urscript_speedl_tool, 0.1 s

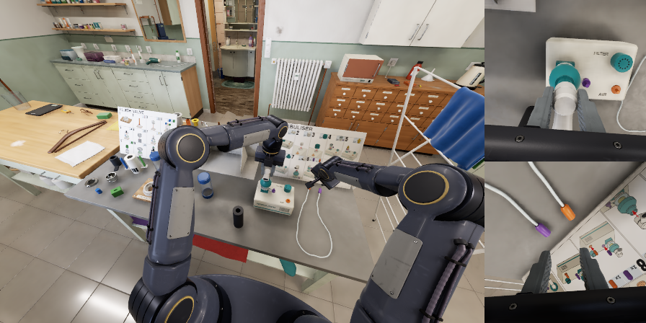R 378 604 510, 24 85 46, -57 -27 78, 35. L 108 512 476, 0 100 0, 96 0 -28, 28. Base. Head 14 43. Camera 707, 0 68 73, 100 0 0

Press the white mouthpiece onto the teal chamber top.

speedl(in_tool([0.021, -0.075, 0.141, -0.01, -0.13, -1.43]), a=5) # right
rq_move(175) # right
speedl(in_tool([0.000, 0.000, 0.000, 0.00, 0.00, 0.00]), a=5) # left
rq_move(255) # left
set_base([0.000, 0.000, 0.00])
set_head([0.00, 0.00])
